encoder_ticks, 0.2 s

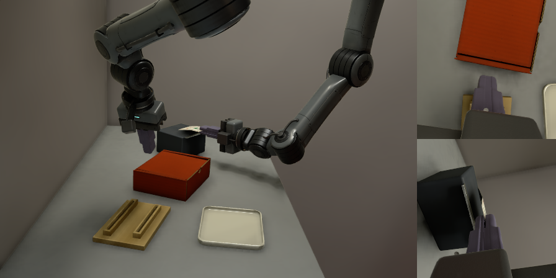R joints 0 5 -51 52 71 9 -50, 457 -206 96, 95 -32 -4, 4 -1 100, 0. L joints 49 35 -72 77 -60 -8 28, 486 132 141, 0 -42 -91, -100 0 0, 0. Torso joints 624. Base. Camera 71 1015 475, 28 -91 -30, -95 -31 6
2051,2100,1467,2642,2859,2152,1475,0,2608,2448,1224,2925,1360,1958,2367,0,624,0,0,2048

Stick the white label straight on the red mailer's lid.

2017,2113,1475,2732,2844,2153,1406,0,2608,2448,1224,2925,1360,1958,2367,0,624,0,0,2048
